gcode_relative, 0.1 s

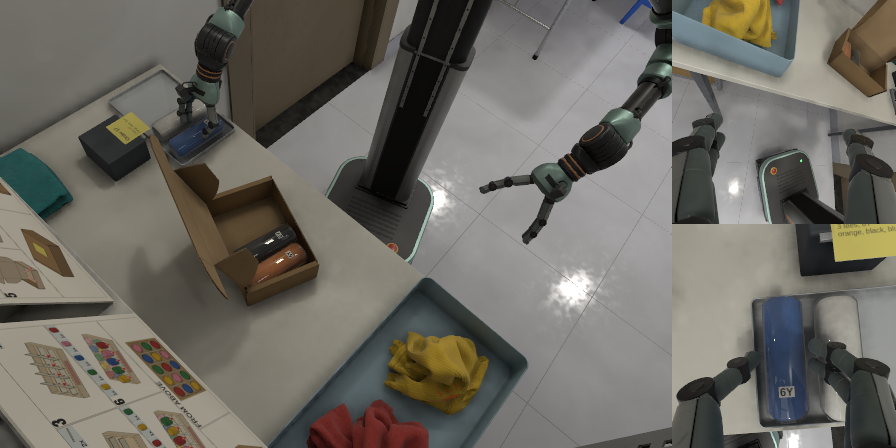R 398 -493 62, 36 -13 -92, -35 -94 0, 52, tips 0 -35 145, 12 34 146, -12 34 146. L 374 305 184, 49 -45 -75, -26 -89 37, 126, tips 0 75 146, 12 -74 147, -12 -74 146. Base. Camera 1111 64 1080, -51 -9 -86, -38 92 12

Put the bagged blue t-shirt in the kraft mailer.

T1 G91 G1 X0.7 Y0.1 Z-6.4 A0.0 B0.0 C0.0 S53.1
